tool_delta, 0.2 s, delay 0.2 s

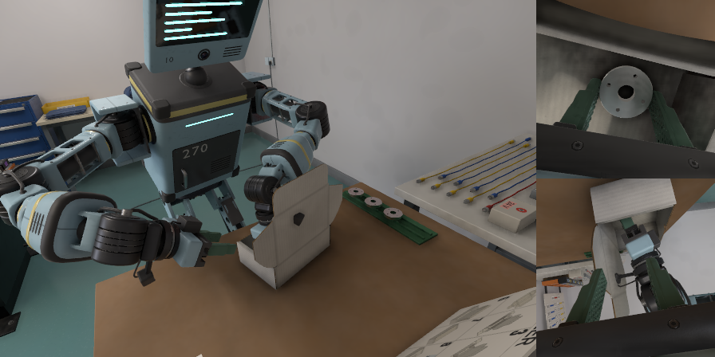R -131 388 468, 60 57 56, -68 0 73, 46. L -9 550 578, 17 97 -17, -72 1 -69, 55. Base. Camera 575, -4 46 89, 100 9 0

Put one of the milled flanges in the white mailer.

R500500500 L499499508500501500511 B500500500
